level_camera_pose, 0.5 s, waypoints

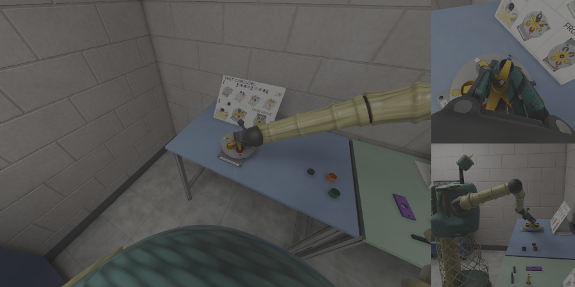R 132 567 614, -13 67 73, 98 0 18, 31. Camera 1466, 0 71 70, 100 0 0
R533642404487567573598500518031

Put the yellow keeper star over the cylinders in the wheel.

R533642404487567573598500518053
